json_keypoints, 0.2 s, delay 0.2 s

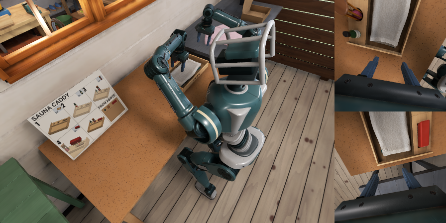R 475 -372 191, 6 1 -100, 99 14 6, 65. L 426 -53 186, 7 1 -100, -99 -14 -7, 63. Base. Camera -176 598 883, 46 -41 -79, -71 -70 -5
{"right": {"points": [468.6, -373.2, 310.5, 433.3, -378.1, 188.3, 517.2, -366.2, 193.0]}, "left": {"points": [418.4, -53.7, 306.0, 385.6, -58.2, 183.5, 467.2, -46.8, 189.1]}, "base": [0.0, 0.0, 0.000]}

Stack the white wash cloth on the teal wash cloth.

{"right": {"points": [459.9, -381.6, 318.8, 421.1, -387.1, 196.7, 510.4, -374.4, 201.1]}, "left": {"points": [407.6, -50.1, 314.1, 370.3, -54.4, 191.6, 459.3, -42.0, 197.1]}}
